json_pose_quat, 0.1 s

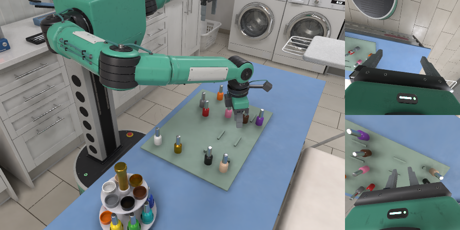R 704 -68 124, 14 7 -99, 51 -86 1, 30. L 338 422 310, 1 0 -100, 0 100 0, 110. Base. Camera 881 -823 721, -41 68 -61, 85 52 1
{"right": {"position": [0.704, -0.068, 0.124], "rotation": [0.018, -0.961, -0.265, -0.076], "gripper": 0.030}, "left": {"position": [0.338, 0.422, 0.310], "rotation": [0.003, 0.000, 1.000, 0.001], "gripper": 0.110}, "base": [0.000, 0.000, 0.000]}

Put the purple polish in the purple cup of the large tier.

{"right": {"position": [0.718, -0.013, 0.123], "rotation": [0.027, -0.964, -0.234, -0.122]}, "left": {"position": [0.338, 0.422, 0.309]}}
